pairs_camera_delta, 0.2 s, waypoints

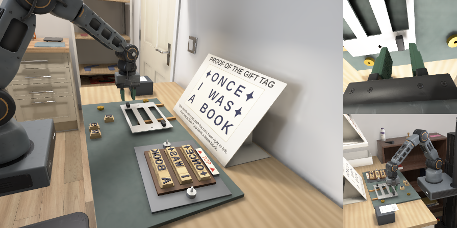R -188 -76 890, -7 89 45, -92 12 -37, 34. Base. Camera 421, 8 -89 -45

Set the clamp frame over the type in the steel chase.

position x=-2 y=+17 z=+8 rotation rx=-0.4 ry=-0.1 rz=+0.2 grip=-4 | base forward=+0 left=+0 turn_left=+0.0
